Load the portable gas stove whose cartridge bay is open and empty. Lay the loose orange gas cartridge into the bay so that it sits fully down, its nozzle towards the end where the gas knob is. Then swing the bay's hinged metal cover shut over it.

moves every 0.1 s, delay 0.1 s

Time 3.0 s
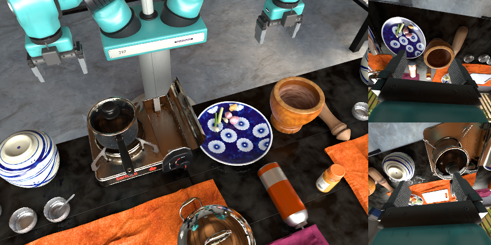C554 R424627384500600500596500528094 L567635429500600499596500527094

hold
L500504492499500499500
L499510480496499499500
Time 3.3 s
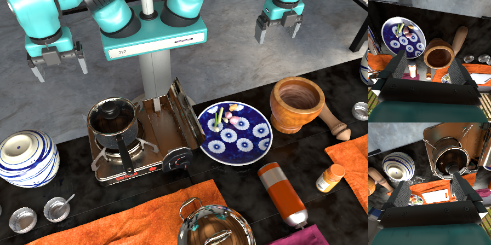C554 R424627384500600499596500528094 L567635428500600498596500527094

L498516467494499498500
L499520458492499497500
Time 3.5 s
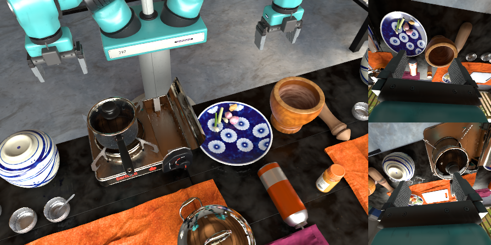C554 R424627384500600499596500528094 L567639422502600494596500528094

L498523452491499497500
L498523451490499497500
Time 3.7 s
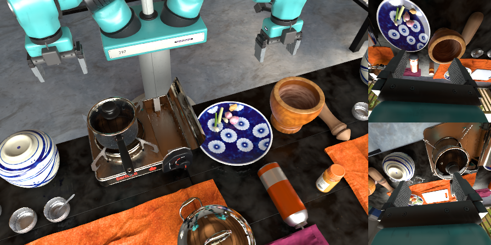C554 R424627384500600499596500528094 L566643411504599488596500529094

L498523451490498496500
L498523451490498496500
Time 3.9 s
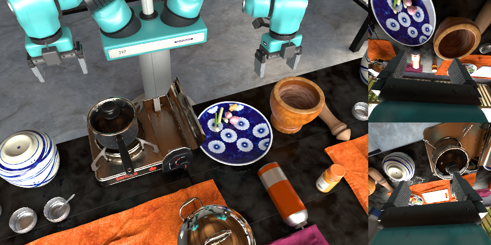C554 R424627384500600499596500528094 L565648401507598481595499530094

L498523450490499497500
L498523451490499497500
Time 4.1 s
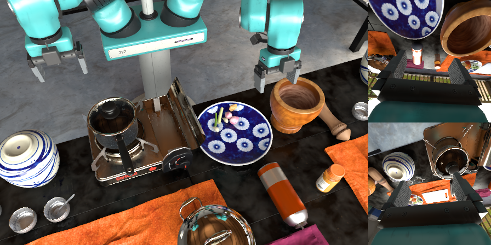C554 R424627384500600499596500528094 L565653390509596474595500531094

L499523451489498496500
L499523451489498496500
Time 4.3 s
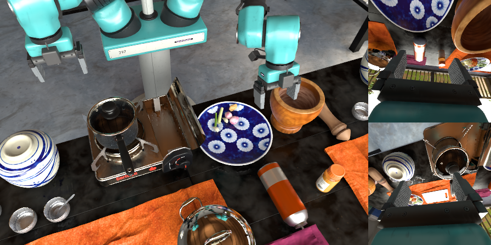C554 R424627384500600499596500528094 L564658379512594467595499532094

L500524453489499497500
L501526455489499496500
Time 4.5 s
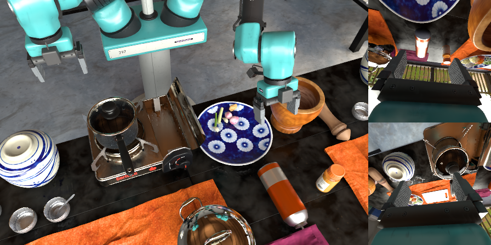C554 R424627384500600499596500528094 L564664369514591460594500533094

L504527458491499497500
L505529461493499498500
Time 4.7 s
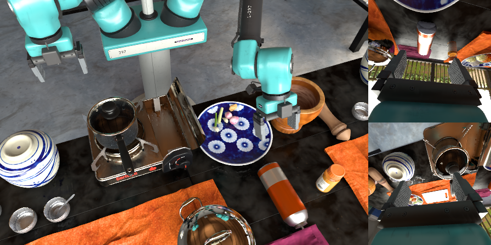C554 R424627384500600499596500528094 L564669360516588455594500534094

L507530465495500498500
L509532468496500498500
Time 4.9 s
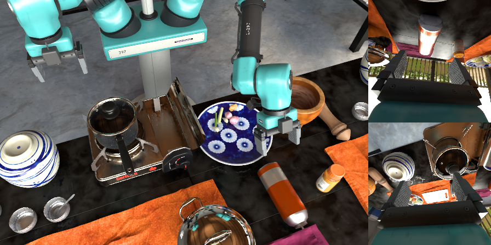C554 R424627384500600499596500528094 L566676352518586452594500534094

L510530473496500498500
L508524479496500499500
